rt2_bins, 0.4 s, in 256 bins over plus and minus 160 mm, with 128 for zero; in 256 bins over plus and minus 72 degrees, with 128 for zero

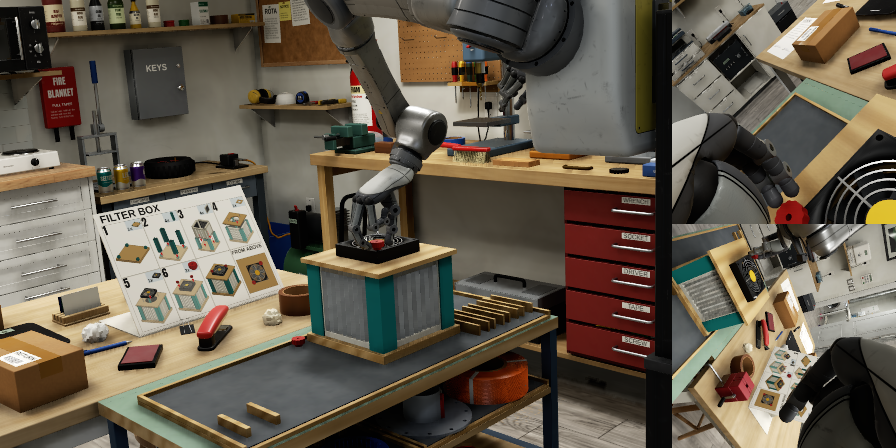R 624 -522 432, 57 1 -82, 5 100 5, 25, tips 14 22 134, 16 80 135, 7 47 80, -11 43 71. L 527 50 234, 0 0 -100, -24 -97 0, 33, tips 14 -25 134, 26 -75 135, 7 -75 135, -11 -44 69. Base. Camera -637 1192 617, 73 -65 -21, -68 -73 -7

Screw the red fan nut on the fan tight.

0 128 128 128 128 128 128 193 128 128 128 128 128 128 128 128 128 128 128 128 129 127 127 127 128 209 173 128 128 128 128 128 128 128 128 128 128 128 128 128 128 128
